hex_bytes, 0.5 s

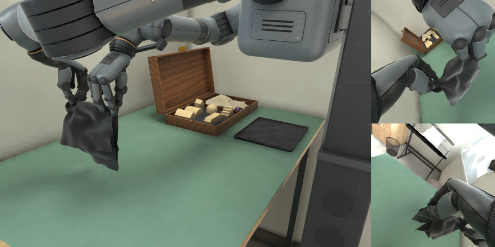R -168 238 728, 0 100 0, -55 1 -83, 0, tips 17 37 123, 23 47 124, 6 47 124, -14 43 57. L -277 238 793, 1 100 0, -54 1 -84, 0, tips 17 -42 122, 24 -57 124, 6 -54 123, -14 -43 57. Base. Camera 1224, 1 34 94, 100 -4 0

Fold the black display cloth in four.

800800800800800800FFF800800800800800800800800800800800800800800800800800800FFF800800800800800800800800800800800800800800800
